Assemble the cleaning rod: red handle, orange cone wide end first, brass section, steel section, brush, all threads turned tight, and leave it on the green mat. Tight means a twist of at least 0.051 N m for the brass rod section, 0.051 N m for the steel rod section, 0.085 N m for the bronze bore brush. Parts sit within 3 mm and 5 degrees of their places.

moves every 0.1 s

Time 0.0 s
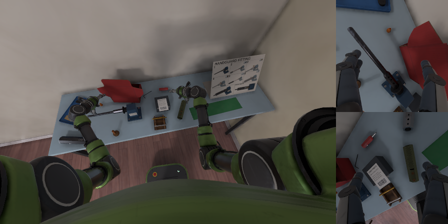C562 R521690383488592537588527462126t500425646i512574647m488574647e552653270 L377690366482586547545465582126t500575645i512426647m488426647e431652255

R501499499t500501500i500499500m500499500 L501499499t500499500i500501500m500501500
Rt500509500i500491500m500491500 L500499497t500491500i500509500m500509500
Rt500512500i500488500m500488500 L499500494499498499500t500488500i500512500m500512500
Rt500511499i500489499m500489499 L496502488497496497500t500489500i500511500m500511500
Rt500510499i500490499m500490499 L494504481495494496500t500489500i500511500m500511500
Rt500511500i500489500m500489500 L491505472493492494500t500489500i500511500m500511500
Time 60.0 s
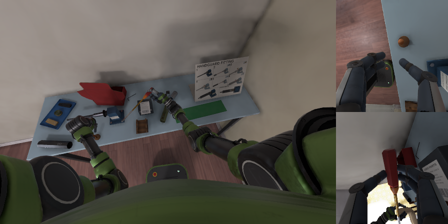C562 R467687390417518552512598486019t500482644i512518646m488518646e540645291 L374704316478596482505520598030t500524645i512477647m488477647e442655242

L477514508513488486500
L476512506513488487500
L477509504512489489500
L481507503510491491500
L486504502507493494500
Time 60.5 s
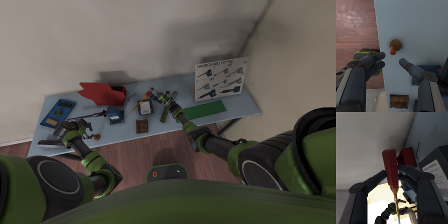C562 R467687390417518552512598486019t500482644i512518646m488518646e540645291 L364709319497600497491503600030t500524645i512477647m488477647e435654247

L491502501505495496500
L495500500
hold
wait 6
L502499499
L503499499
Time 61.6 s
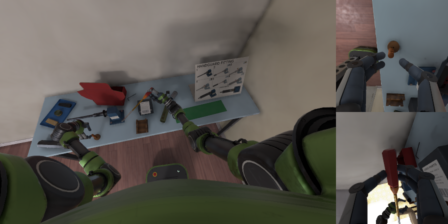C562 R467687390417518552512598486019t500482645i512518646m488518646e540645291 L362709319500600500487500599030t500524645i512477647m488477647e433653248

hold
hold
hold
L501502499
L501507499
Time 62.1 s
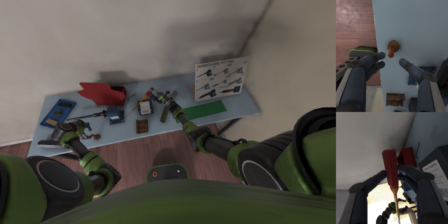C562 R467687390417518552512598486019t500482645i512518646m488518646e540645291 L363709319500600500487500599030t500524645i512477647m488477647e433654248

L502513499
L502518499
L502521499
L502522499500500500500
L501520499
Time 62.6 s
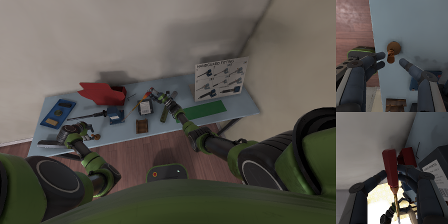C562 R467687390417518552512598486019t500482644i512518646m488518646e540645291 L363717319500600500487500599030t500524645i512477647m488477647e433654248

L501517499t500496500i500504500m500505500
L501511500t500495500i500505500
L501507499t500495500i500505500m500506500
L501503499t500495500i500505500m500506500
L501501499t500495500i500505500m500506500
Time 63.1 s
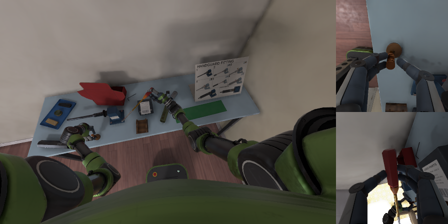C562 R467687390417518552512598486019t500482645i512518646m488518646e540645291 L363723319500600500487500599017t500518645i512484647m488485647e432653249

Lt500495500i500505500m500506500
Lt500495500i500505500m500505500
Lt500499500i500501500m500501500
Lt500490495i500509496m500508496
Lt500481490i500515493m500515493
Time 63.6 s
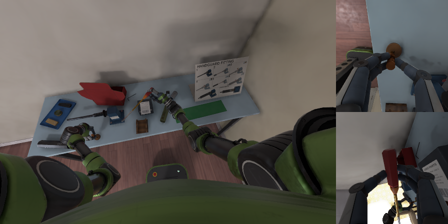C562 R467687390417518552512598486019t500482644i512518646m488518646e540645291 L363723320500600500487500599006t500512644i512488646m488490646e432653249

Lt500479489i500518492m500517492
Lt500479489i500519491m500517492
Lt500478488i500521490m500519491
L501497499
L501494499
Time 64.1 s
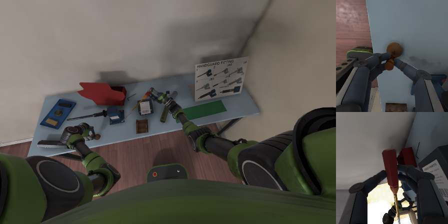C562 R467687390417518552512598486019t500482644i512518646m488518646e540645291 L363723320500600500487500599003t500511643i512489646m488491646e432653249

L501489499
L502482499
R503497500 L504476500501500499500
R505496502 L507470502502499497500
R509494505500501501500 L513468505505498494500
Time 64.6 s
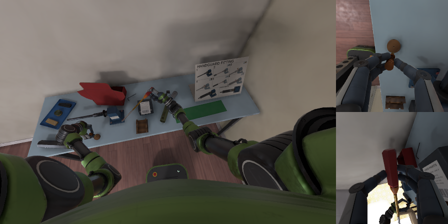C562 R467687390417518552512598486019t500482645i512518646m488518646e541646291 L364715320501600501487499599003t500511643i512489646m488491646e433654248

R512491508500502501500 L519468509507497490500
R516488511501502502500 L526470512509497487500
R520486514502503502500 L532471515511497484500
R522484516502503502500 L536473517513497482500
R523484517502503502500 L538474518513496481500i500521489m500519490
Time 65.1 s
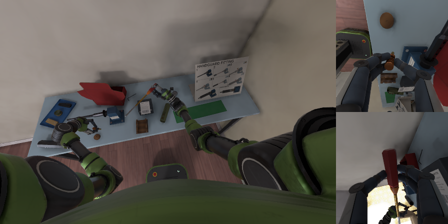C562 R474682396418515556510599488019t500482644i512518646m488518646e543645292 L377701327522596517481487597003t500511643i512489646m488491646e435654247

R524484517502503502500 L539475518513496481500
R524484516502503502500 L540474518513497481500
R523483516502503501500 L540475518513497480500t500477487i500522489m500520490
R523483516502503501500 L539476517513497480500
R523483516502503502500 L539478517513496480500
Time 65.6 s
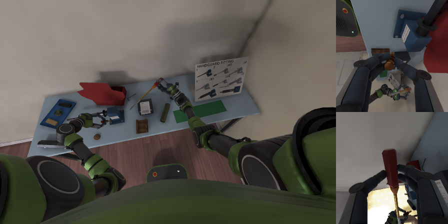C562 R484675404421512560508599491019t500482644i512518646m488518646e545645294 L394691336547581536470476592003t500510643i512489646m488492645e439654244

R523483516501503502500 L538478516513496480500
R524483516501503502500 L539478516513496480500
R524483516501503501500 L538478516513496480500
R524483517502503501500 L538478515513496480500
R524482517502503502500 L538477515513496480500
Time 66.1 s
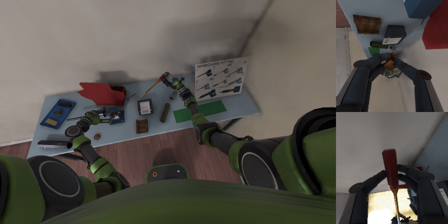C562 R493669411423509563506600493019t500482644i512518646m488518646e548643298 L409682343563559551458470586003t500510643i512489646m488492645e444655240

R524482516502503502500 L539476516514496481500
R523483515501503502500 L539475516514496481500i500523488
R523483515502503501500 L539474516513496480500
R522482515502503501500 L539473516513496480500
R521483514502503501500 L539473516512497480500
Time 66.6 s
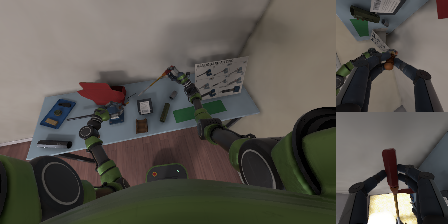C562 R503662419425506566504600496019t500482644i512518646m488518646e551641302 L426670351572527564444468577003t500510643i512489646m488492645e449655234

R520483514501503502500 L538474517512497481500
R518485512501503502500 L536476517510498483500
R515487509 L534480516508498485500
R511491506501502501500 L529485515505499489500
R507493503 L523490513503499492500
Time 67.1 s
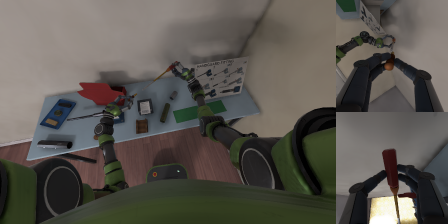C562 R510656424428503569503600498019t500482644i512518646m488518646e553639305 L442660359573499568434473571003t500510643i512489646m488492645e448654231

L516494511
R502497500 L511497507
L506498504
R500498499 L503499501
hold
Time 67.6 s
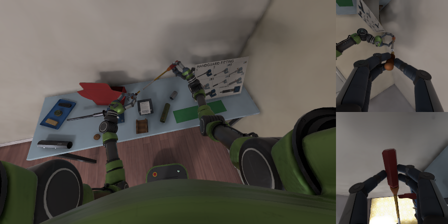C562 R511656425428503569503600498019t500482644i512518646m488518646e553639305 L446659363573497568434474570003t500510643i512489646m488492645e447654231

hold
hold
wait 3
L499499498
hold
hold
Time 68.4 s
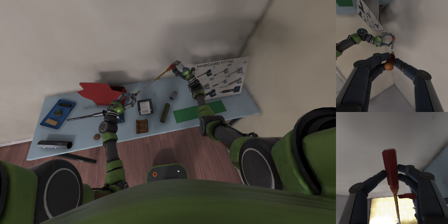C562 R511656425428503569503600498019t500482644i512518646m488518646e553639305 L446659362573497568434474570003t500510643i512489646m488492645e447654231

L499500499
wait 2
Lt500478488i500524487m500520489
L501499499
L502498500500501500500
L504498502499502501500t500477488
L506498504499504501500
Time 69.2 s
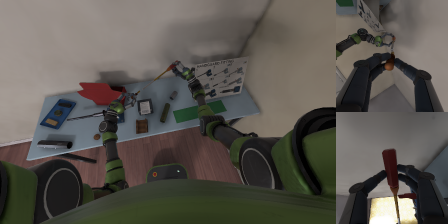C562 R511656425428503569503600498019t500482644i512518646m488518646e553639305 L446659363574498568434475571003t500511643i512489646m488492645e447655232

L506498505499504502500
L505498504499504502500
L504499502499503501500
hold
Ri500477490 L501499499
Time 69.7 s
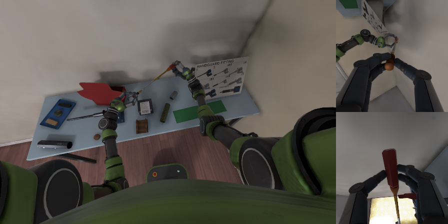C562 R511656425428503570503600498019t500482644i512518646m488518646e553639305 L448659365577500564438475575003t500511643i512489646m488492645e446655235

hold
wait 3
L500499499
L501499500
L501498500500499500500
L502498500
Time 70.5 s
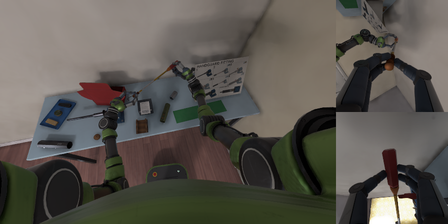C562 R511656425428503569503600498019t500482644i512518646m488518646e553639305 L448659365577500564438475574003t500511643i512489646m488492645e446655235

L503498501
L504499501
L504499502
hold
L502499501
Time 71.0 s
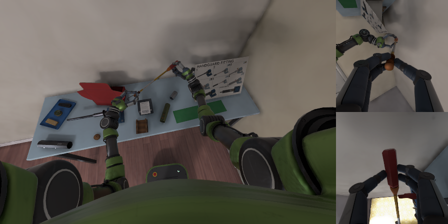C562 R511656425428503570503600498019t500482644i512518646m488518646e553639305 L450658366577500564438475574003t500511643i512489646m488492645e446655235

L501499500
hold
hold
Lt500478488i500525486
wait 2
L501499499509499509500t500480491i500523488m500518491
L502498499519499519500t500482492i500521489m500516492
L502498499530499530500t500484493i500520490m500515493
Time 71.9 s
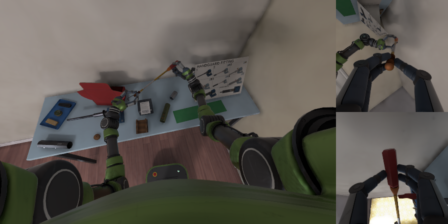C562 R511656425428503570503600498019t500482644i512518646m488518646e553639305 L450658366576502565442458570003t500511644i512489645m488492645e446655236

L502497499537498537500t500485493i500519490m500514493
L502497499542497542500t500485494i500518491m500513494
L502497499545497545500t500486494
L502498499546497546500
L502498498546498546500
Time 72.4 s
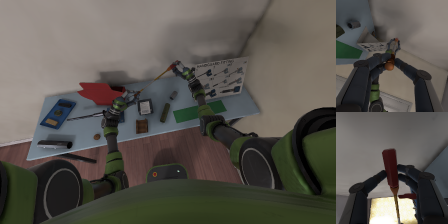C562 R511656425428503570503600498019t500482644i512518646m488518646e553639305 L451658366570508571488403523004t500511644i512489645m488492645e444655242

L503499498546498546500
L503499498546499546500
L503500498546499546500
L502500498545499546500t500487495i500517491m500512495
L502501498545498546500
